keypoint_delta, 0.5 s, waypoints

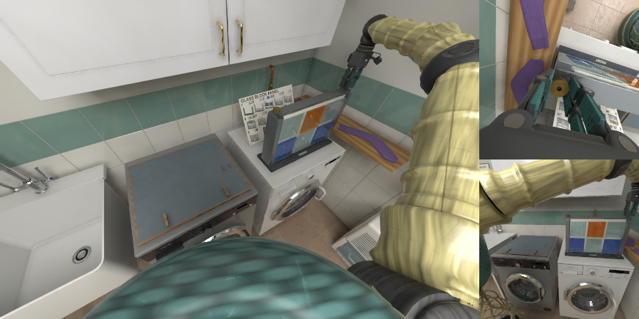R 570 363 861, 0 100 1, -87 0 -50, 29. Base. Head -8 48. Camera 1589, 0 75 67, 100 0 0

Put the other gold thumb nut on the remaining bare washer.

R500500501497500483504500514 B500500500 E500500
